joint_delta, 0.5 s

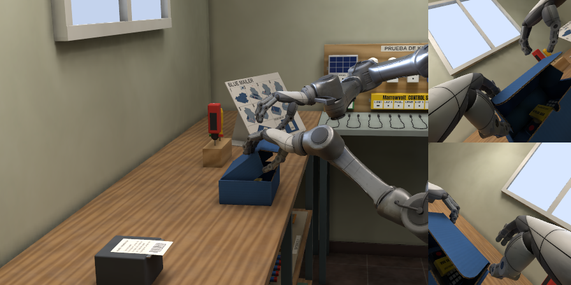R joints 54 60 -73 124 -7 -52 89, 654 -104 200, 54 23 -81, 75 31 58, 50, tips 13 18 134, 25 84 136, 7 84 135, -11 84 132. L joints 19 28 -34 117 -4 -41 38, 662 99 134, 61 -29 -73, -67 31 -68, 54, tips 13 -16 134, 25 -86 135, 7 -86 135, -11 -87 131. Torso joints 721. Base. Camera 441 1839 566, 19 -96 -21, -98 -19 -3

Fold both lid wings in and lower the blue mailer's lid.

R620322461496659197515501t500500500i500500500m500500500r500500500 L502499499501500498500495t501497499i499504500m500499500r500499500 T499 B500500500
